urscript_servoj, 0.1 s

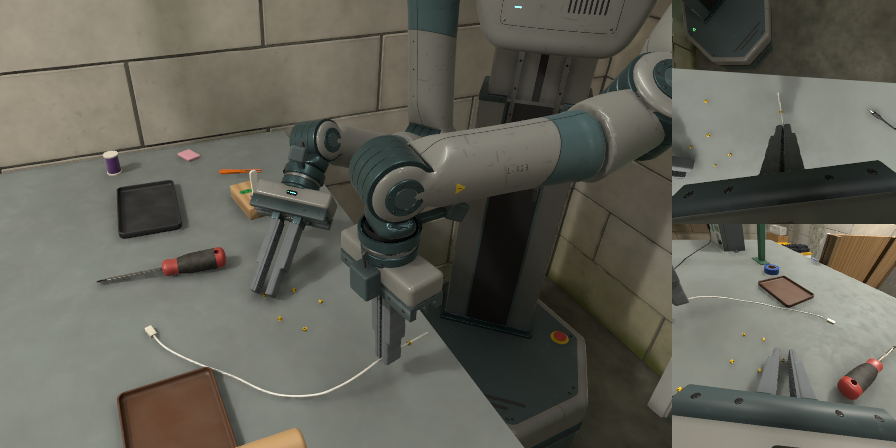R joints -3 -8 25 121 16 -67 154, 570 -354 17, 80 -3 -60, -4 -100 1, 15. L joints 67 -14 -72 43 59 -92 17, 660 -137 47, -5 4 -100, 60 80 0, 3. Torso joints 772. Camera 1155 -46 583, -78 -26 -56, -32 95 1
servoj([-0.0468, -0.1374, 0.4442, 2.1159, 0.2815, -1.1648, 2.6836]) # right
rq_move(224) # right
servoj([1.1633, -0.2394, -1.2600, 0.7531, 1.0259, -1.6059, 0.2915]) # left
rq_move(249) # left
set_torso([0.772])

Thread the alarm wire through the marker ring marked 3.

servoj([-0.0452, -0.1356, 0.4446, 2.1142, 0.2838, -1.1678, 2.6842]) # right
servoj([1.1635, -0.2400, -1.2600, 0.7522, 1.0259, -1.6056, 0.2910]) # left
rq_move(244) # left
